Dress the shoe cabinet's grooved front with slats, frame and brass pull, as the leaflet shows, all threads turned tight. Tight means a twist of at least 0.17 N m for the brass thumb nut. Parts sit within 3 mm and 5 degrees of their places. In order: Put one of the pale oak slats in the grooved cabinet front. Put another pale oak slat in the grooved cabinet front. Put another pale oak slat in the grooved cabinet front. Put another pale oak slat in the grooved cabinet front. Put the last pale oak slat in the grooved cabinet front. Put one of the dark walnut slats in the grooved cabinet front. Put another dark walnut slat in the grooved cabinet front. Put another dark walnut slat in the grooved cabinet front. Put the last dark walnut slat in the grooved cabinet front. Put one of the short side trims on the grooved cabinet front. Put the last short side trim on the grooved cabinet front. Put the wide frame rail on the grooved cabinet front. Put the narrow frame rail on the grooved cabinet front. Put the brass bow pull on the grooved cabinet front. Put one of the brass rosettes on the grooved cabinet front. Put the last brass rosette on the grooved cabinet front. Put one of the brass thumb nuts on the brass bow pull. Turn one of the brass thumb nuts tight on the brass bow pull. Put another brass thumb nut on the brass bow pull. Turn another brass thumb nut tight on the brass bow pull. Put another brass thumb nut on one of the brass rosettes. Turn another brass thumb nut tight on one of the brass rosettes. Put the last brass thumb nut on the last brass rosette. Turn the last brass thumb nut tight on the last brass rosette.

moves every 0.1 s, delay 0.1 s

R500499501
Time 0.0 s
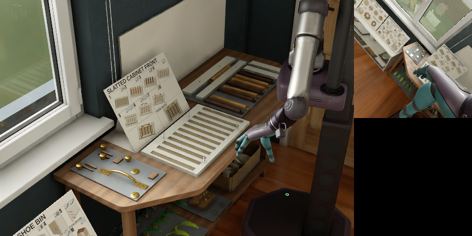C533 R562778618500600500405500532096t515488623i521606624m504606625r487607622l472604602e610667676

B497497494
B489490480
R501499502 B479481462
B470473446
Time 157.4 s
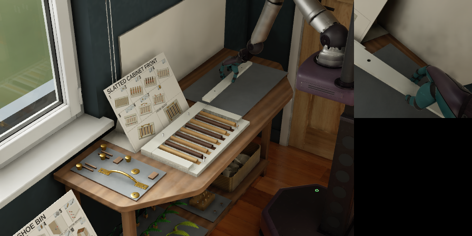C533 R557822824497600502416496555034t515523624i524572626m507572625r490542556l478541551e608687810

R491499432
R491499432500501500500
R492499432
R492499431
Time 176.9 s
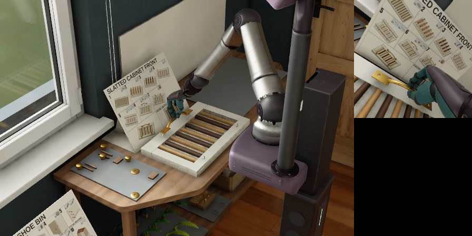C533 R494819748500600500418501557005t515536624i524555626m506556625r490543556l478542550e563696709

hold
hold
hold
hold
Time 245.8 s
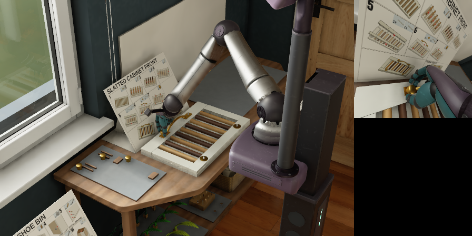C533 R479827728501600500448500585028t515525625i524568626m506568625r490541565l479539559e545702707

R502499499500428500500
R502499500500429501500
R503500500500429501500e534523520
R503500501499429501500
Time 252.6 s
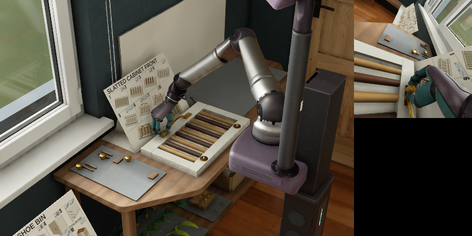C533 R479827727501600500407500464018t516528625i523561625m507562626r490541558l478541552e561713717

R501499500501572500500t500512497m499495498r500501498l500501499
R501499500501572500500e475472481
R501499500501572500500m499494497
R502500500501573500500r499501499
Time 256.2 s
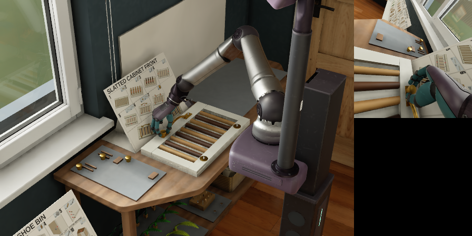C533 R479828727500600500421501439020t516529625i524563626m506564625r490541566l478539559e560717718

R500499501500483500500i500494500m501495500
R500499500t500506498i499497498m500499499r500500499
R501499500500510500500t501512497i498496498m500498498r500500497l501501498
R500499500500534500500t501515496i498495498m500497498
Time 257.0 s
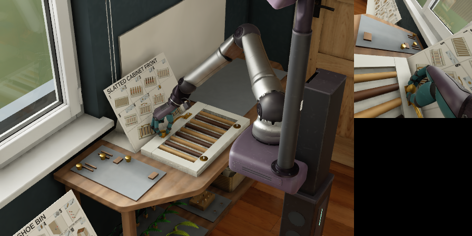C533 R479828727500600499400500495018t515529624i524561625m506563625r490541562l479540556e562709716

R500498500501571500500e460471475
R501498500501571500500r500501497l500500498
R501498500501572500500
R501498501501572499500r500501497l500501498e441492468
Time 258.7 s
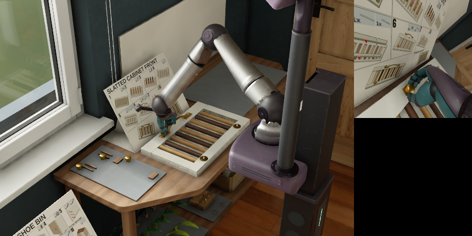C533 R480827727500600500513500599020t511529624i525565626m506563625r490543556l478542551e531704700

R500500500500486500500t502495500i499505499m500506500r500498504l501498502
R501499499500487500500t503497500r500499504l500499503
Ri499501500m500502501r500498507l501498506
R501499499
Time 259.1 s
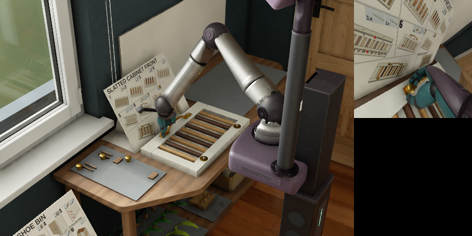C533 R480827727501600500500500600030t514525624i524569625m506569625r490541560l478540554e532703700

Rt501506500i500496500m500496500r500499506l501499505
Ri500494500m500495500
Ri500494500m500495500
Rt500504500i500495500m500495500
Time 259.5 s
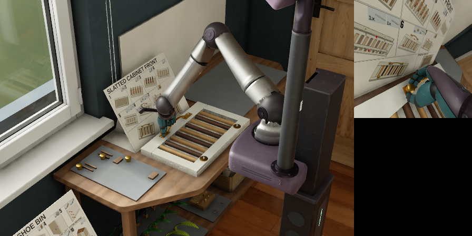C533 R480827727501600500499500600021t515529625i524565626m506564625r490540566l479539559e532703700

Rt500499500i500500499m500495500
Rt500501499i500497499m500499499
Rt501513497i499492498m500495498r500500499l500500499
Rt503524492i498486496m499491495r500500497l500500497
R500499499500502500500i498487496
R500499500500512500500t502522492i498486496m500490496r500500497
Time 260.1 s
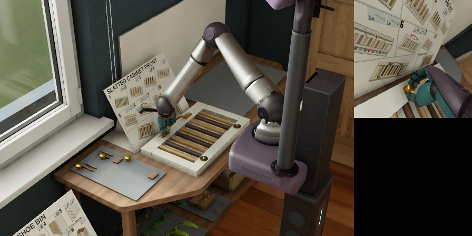C533 R480828727501600500500500600017t515531624i524564626m506562625r490540564l479539557e532703700

R500499500500524500500t502522492m500490496r500500497l501501498
R500499500500534500500t503523492l501501498
R501499500500538500500t505526490i497486495m499488495r500500497l501501498
R501499500500539500500t508529488i496485494m499486494r500500497l500500498
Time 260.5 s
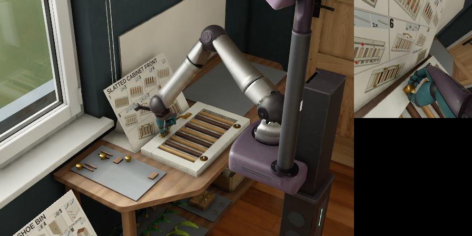C533 R479828727500600500531500595015t510532624i525562625m506562625r490540561l479540555e528707699

R502499500500539500500t510530487i496485494l500500498
R502499500500539500500t511530488r500501497l500500498
R502499500500539500500t512530488l500501498
R503499500500539500500
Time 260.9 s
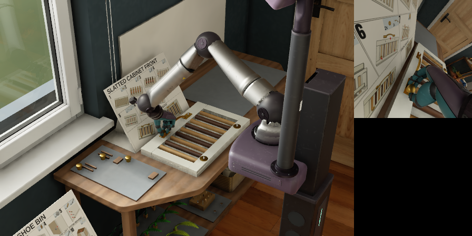C533 R479828728500600500569500572014t508532624i525561625m505561625r491541557l479540552e524713699

R503499500500537500500t514530487r499501499
R503499500500526500500
R501499501500514500500t516530487i496484494r499501499l500501499
hold
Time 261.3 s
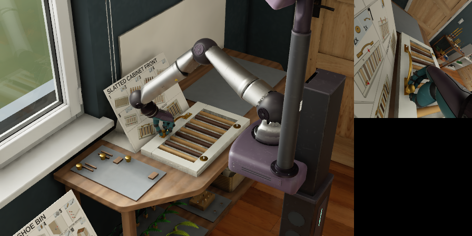C533 R480828727500600500589500546012t508533623i525562625m505558624r490542556l479541551e522719700

Rt517529487m500491495r500501499
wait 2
R501499502500497500500t510515495i498491497m500496498
R501499502500494500500t499500500i500499500m500500501
R501498502500492500500t500498500i500502500m500502500
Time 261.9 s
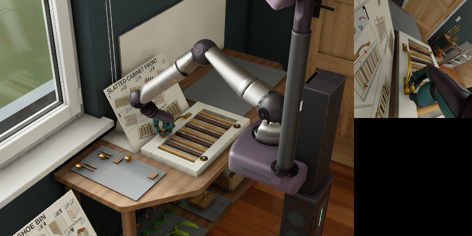C533 R480828727501600500589499546013t508532623i524562626m505558623r490543556l478542551e522719700

R501499502500492501500t500496500i500504500m500505500
R500499501500494501500t503494500i500507499m500509500r500499502l500499501
R501499501t506494501i500505500m501510501r500498506l501497503
R501499500500498500500t507495501m501506501r500498506l500499504
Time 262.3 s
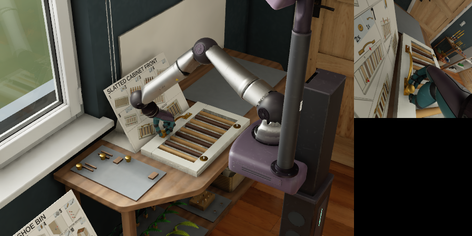C533 R480828728500600500585500553024t509527623i524568625m505564624r490542557l478541551e523718700

R501499500t505499501i499500500r500498504l500499503
Rm501500501r500500505l500499506
Rr500500504
R500500500
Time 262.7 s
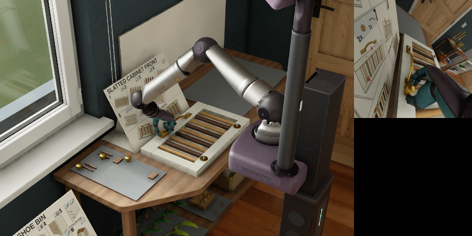C533 R480827728500600500584500554029t515524624i524569625m506569625r490540564l478539557e523718700

R499500500500498500500
R499500500500489500500r500500501
R499499500500476500500
R500499500500464500500
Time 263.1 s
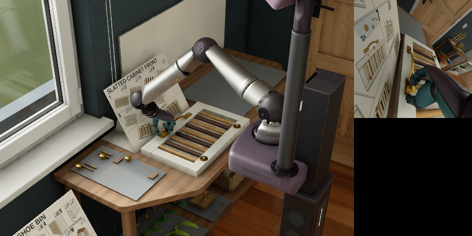C533 R479828728501600500581500559029t515525624i523568625m506568625r490540566l478539559e523716699

R500498500500457500500
R501499499500462500500
R501499499500476500500
hold
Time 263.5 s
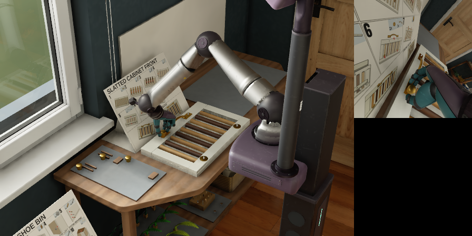C533 R479827728501600500548499588029t515525624i523568625m506568625r490540566l478539559e526709699

hold
Rt500505500i500496500m500495500
hold
Rt500505500i500496500m500494500
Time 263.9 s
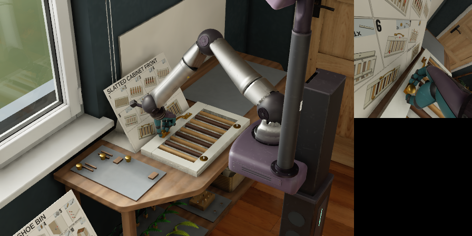C533 R479828728501600500543499590025t515527625i523567625m506566626r490540566l478539559e527709699

Rt500501500i500496500m500494500
Ri500496500m500499499
Ri500496500m500500499
Rt500503499i501500500m500497499
Rt501514496i499496498m499491497r500500498l501501499
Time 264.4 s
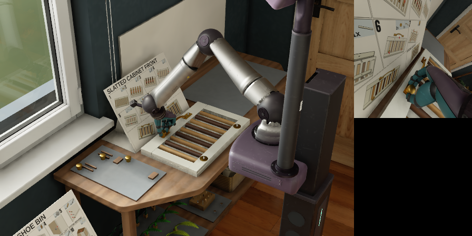C533 R479828728501600500543499590020t515528625i524563626m507564626r490540566l478539559e527709699

Rt502523492i498491496m499487495r500500497l501501497
Rt502523493i498490497m499487495
R501499500500506501500t502522493r500500497
R501499500500518501500t503523493i499490497m500487495r500500497l500500498
R501499500500530500500t503523492l500500498
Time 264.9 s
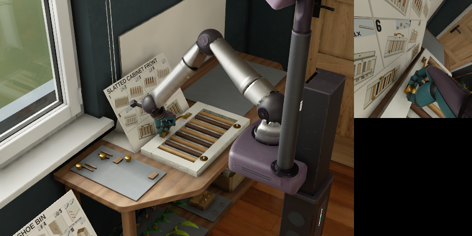C533 R479828728500600500549500587017t514530624i524561625m506563626r490540562l479540556e526710699

R501499500500536500500t504526490i498489496m500485493r500500497l500500498
R502499500500538500500t506529488i497488495m499483492l500501498
R502499499500538500500t508530488m498482492r500501497l500501498
R502499499500532500500t511530488m498481491l500501498
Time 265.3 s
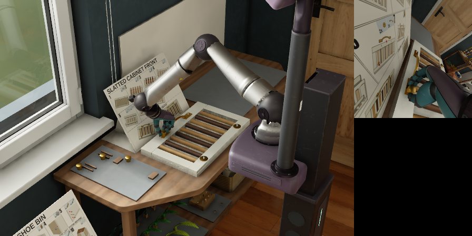C533 R479828728500600501577500564016t509531624i524559624m507563626r490540559l479540554e523717699

Rt513530488i498490496r500501498l500501498
R502499498499509500500
Rt516530488r500501498l500501499
hold
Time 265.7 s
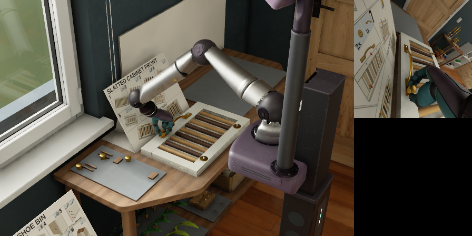C533 R479828728500600500589500545015t507531623i524559624m507564626r490541557l478542552e522720700

R502499498500501500500
Rt517530487i497490496r499502499
hold
R502499499500500500500t513523492i498492497m498485493r500501500
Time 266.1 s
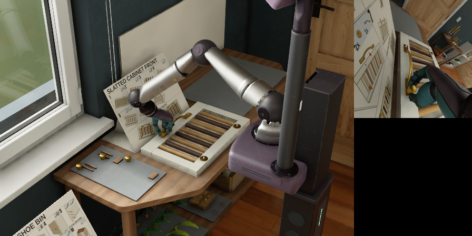C533 R479828728500600500589500545015t509531623i524559624m507563626r490543556l478542551e522720700

R502499499500498500500t504508498i499497499m499495498r500499500
R502499499500495500500t499499500i500501500m500501500
R502499499500492500500t499497500i500503500m501503500r500499500
R502499499500491500500t500495500i500505500m501505500
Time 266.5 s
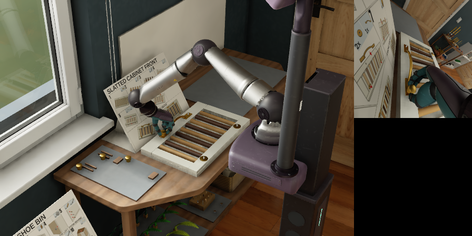C533 R479828728501600500588499547018t508529624i525561624m507565626r490542556l478542551e522719700

R501499499t504494500i500508500m500506499r500499504l501498503
Rt506496501i499508501m499503500l500499503
Rt506499501i499504501m499500500r500499507l500499504
Rm499499500l500499502
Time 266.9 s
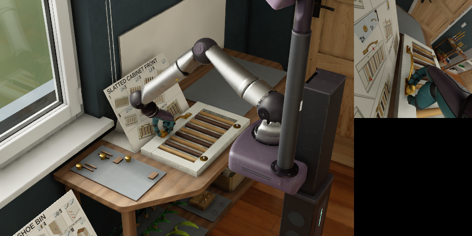C533 R479827728501600500585499553031t513524624i524570625m507570626r490541560l478541554e522718699

Rl501498504
Rr500500502
Rr500500502
Rt501500500r500500502l500500502
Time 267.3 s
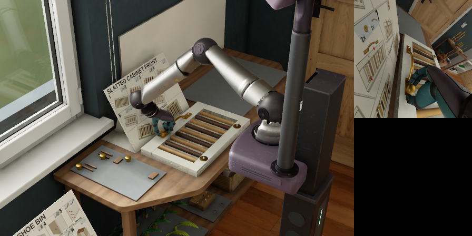C533 R479828728501600500585499553029t514525625i524569625m506569626r490541564l479539558e522718699

R501500501
hold
hold
R501499500
hold
